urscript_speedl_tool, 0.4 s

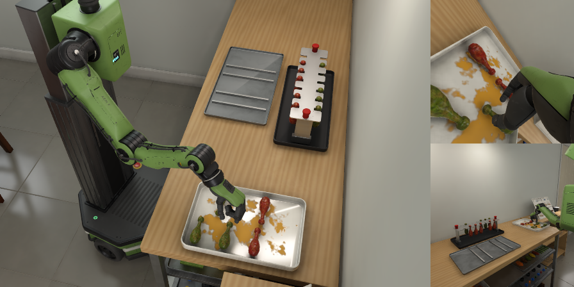R 32 1144 724, -10 94 -34, 96 0 -28, 17, tips 15 24 125, 15 69 125, 7 43 73, -10 40 66. Base. Camera 1200, -1 74 67, 100 1 0

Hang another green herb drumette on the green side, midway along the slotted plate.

speedl(in_tool([0.029, 0.003, 0.073, -0.02, 0.00, 0.01]), a=5)
rq_move(210)
set_thumb([0.000, 0.000, 0.000])
set_index([0.000, 0.000, 0.000])
set_middle([0.000, 0.000, 0.000])
set_ring([0.000, 0.000, 0.000])
set_base([0.000, 0.000, 0.000])
